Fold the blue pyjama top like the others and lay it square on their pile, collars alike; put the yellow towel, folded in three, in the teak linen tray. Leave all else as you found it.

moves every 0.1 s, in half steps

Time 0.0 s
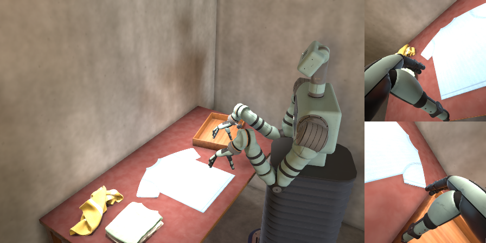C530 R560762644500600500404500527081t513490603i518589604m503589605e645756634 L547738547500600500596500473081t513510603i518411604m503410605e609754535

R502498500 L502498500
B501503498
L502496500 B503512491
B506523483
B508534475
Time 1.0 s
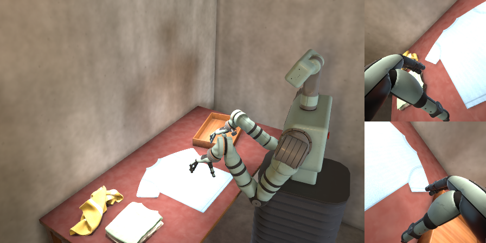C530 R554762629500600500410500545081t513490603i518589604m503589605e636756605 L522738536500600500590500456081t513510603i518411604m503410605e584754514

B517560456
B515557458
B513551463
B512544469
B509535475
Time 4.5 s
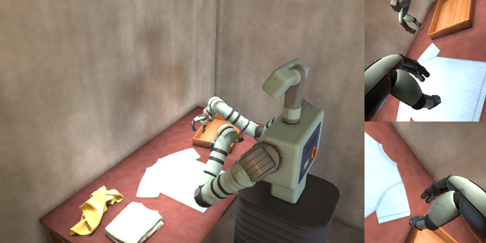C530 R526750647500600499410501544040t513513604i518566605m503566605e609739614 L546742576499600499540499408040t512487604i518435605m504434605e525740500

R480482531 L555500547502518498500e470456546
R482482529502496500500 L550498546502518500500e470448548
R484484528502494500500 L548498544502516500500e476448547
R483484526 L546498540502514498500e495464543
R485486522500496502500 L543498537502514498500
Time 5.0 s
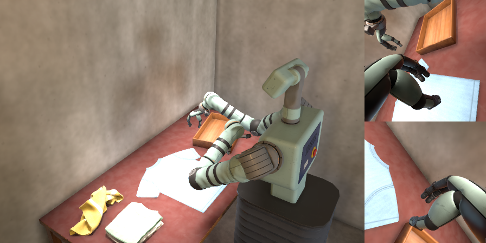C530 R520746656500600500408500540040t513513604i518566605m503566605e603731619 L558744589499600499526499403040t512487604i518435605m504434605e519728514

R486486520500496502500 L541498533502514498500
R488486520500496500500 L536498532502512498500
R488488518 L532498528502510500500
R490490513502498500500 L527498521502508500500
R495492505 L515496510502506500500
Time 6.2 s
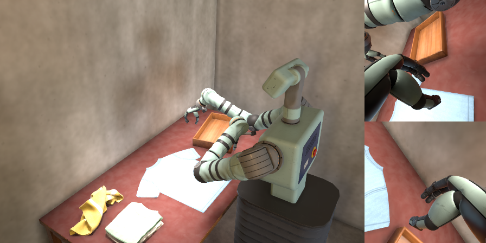C530 R517744661500600500407500537040t513513604i518566605m503566605e600726622 L567744597500600500516500401040t512487604i518435605m504434605e525726522

R501494494
R501494494
L501496496
hold
hold
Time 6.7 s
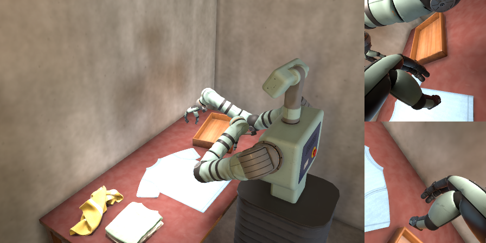C530 R517744661500600500407500537040t513513604i518566605m503566605e600726622 L567744597500600500516500401040t512487604i518435605m504434605e525726522

R500500498 L499500496
R500510498e498510502 L499510496e498514500
R501522496e499526506 L500522498e498530502
R502536498500500498500e499540508 L500534498500500498500e499544504
R500544500e499546508 L500544498e499550504
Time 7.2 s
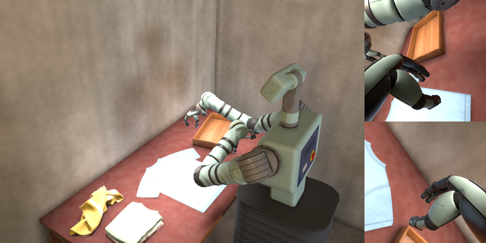C530 R517751661500600499407501537040t513513604i518566605m503566605e600731623 L567751597501600500516500401040t512487604i518435605m504434605e524732522

R500550498e501550508 L500550498e498554502
R499544496e501548508 L500544498e499550504
R501536496e499544508 L501536496e499548506
R501530496e497544510 L501532496500500500500e497546508
R502532498e497546510 L500534498e497548510
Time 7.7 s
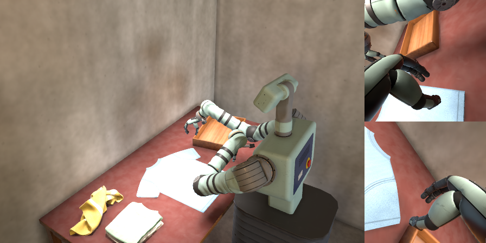C530 R517764661500600500407500537040t513513604i518566605m503566605e601745625 L567763597501600500516500401040t512487604i518435605m504434605e524746523

R500540498e497548510 L500538498e499552508
R500540498e497546510 L502538498e499552508
R500534498e498546512 L502536498e499550508
R501532496e498546514 L501536496e499552508
R501532496e500546514 L499534496e499554510
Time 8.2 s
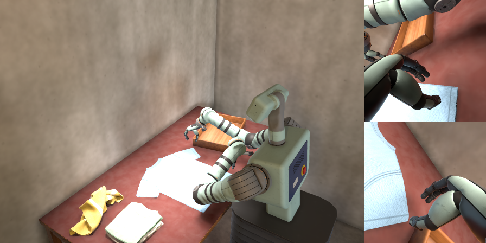C530 R517774661500600499407501537040t513513604i518566605m503566605e601759628 L567774597501600500516499401040t512487604i518435605m504434605e524761525

R502532498e500546516 L500534498e502554512
R500530498e500544518 L502532498e506556511
R502522498e499540522 L501524496e510556515
Re501522522 L501510496500500502500e511542511
Le511518505
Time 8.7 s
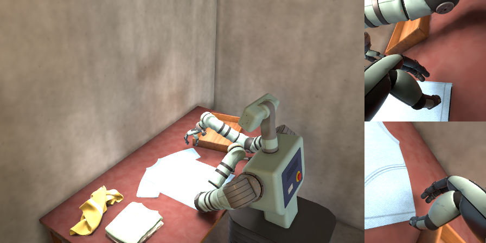C530 R517782661500600500407500537040t513513604i518566605m503566605e601770634 L567781597500600500516500401040t512487604i518435605m504434605e526776529

R501492496
R501496494500500502500
hold
hold
R500500500 Le486492502
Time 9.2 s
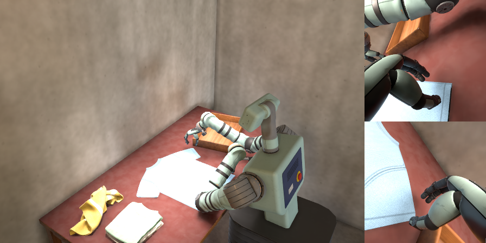C530 R517781661499600500407500537040t513513604i518566605m503566605e602769634 L567781597500600499516500401040t512487604i518435605m504434605e527776529

Le463470511
L502496498502500500500e444448517
Le440436518
Le446434519
Le465454513
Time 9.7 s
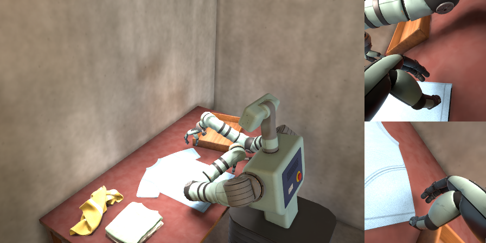C530 R517781661499600500407500537040t513513604i518566605m503566605e602769634 L567781597499600501516501401040t512487604i518435605m504434605e514762533

L500498498
hold
hold
Re501494504
Re513480521
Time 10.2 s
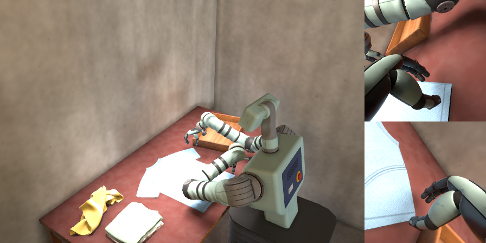C530 R517781661500600500407500537040t513513604i518566605m503566605e602769635 L567781597500600500516500401040t512487604i518435605m504434605e512760534

Re523464535
Re525456541
Re523452539
Re515464526
hold
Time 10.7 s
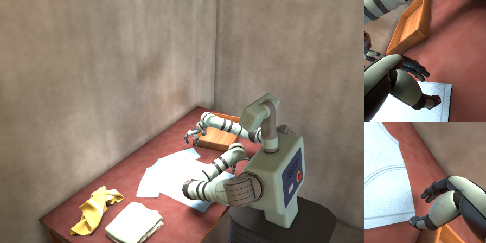C530 R517781661500600500407500537040t513513604i518566605m503566605e609759644 L567781597500600500516500401040t512487604i518435605m504434605e512760533

hold
hold
R499504494500500498500 L498502496
R497510490 L494510497498500500500
R494512489500500498500 L492514497
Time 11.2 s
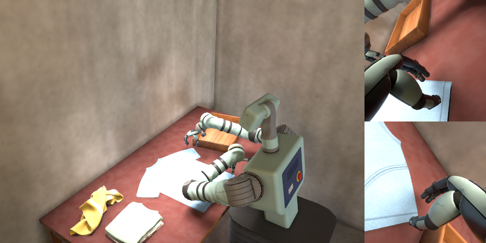C530 R516783660501600499407501537040t513513604i518566605m503566605e608759644 L566783597500600499516499401040t512487604i518435605m504434605e512761533

R493514489500500498500 L492514497498498498500
R493516489500500498500 L494516499
R495516491499500496500 L496516499498500500500
R499516494 L498514496
R499514496 L498514498
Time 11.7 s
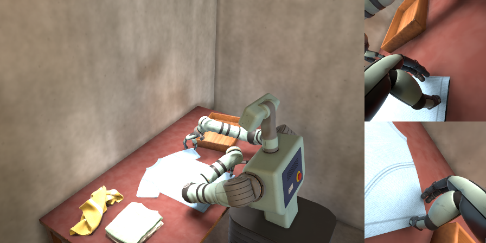C530 R515788658503600499407503537040t513513604i518566605m503566605e607760642 L565788597500600498516497401040t512487604i518435605m504434605e512763530

R499510496 L500512498
R502508498 L502510498500500498500
R502506498 L502506498
R500504498 L499504496500500500500
hold
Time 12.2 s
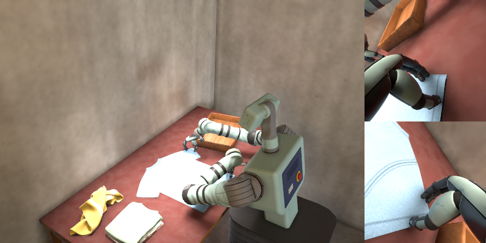C530 R515791658503600499407503537040t513513604i518565605m503566605e607762642 L565791597501600497516497401040t512487604i518435605m504434605e512764529

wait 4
L500496498
Ri500501500
hold
hold
R502500498 L500500498
R502502498
R500504498 L500502498
R500504498 L500502498
